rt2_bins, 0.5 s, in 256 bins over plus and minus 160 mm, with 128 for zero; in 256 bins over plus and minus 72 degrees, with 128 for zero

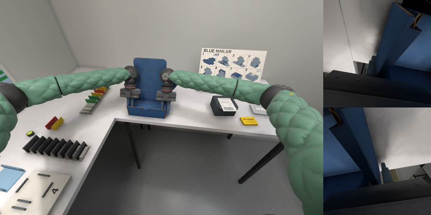R 704 -106 829, -43 11 -90, -23 -97 -1, 24. L 765 102 827, -42 11 -90, -26 -97 0, 10. Base. Head -7 42. Camera 145 -11 1391, 73 -9 -68, -13 -99 0

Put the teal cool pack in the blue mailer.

0 126 130 186 121 98 126 171 121 128 186 120 99 130 171 128 128 128 128 128
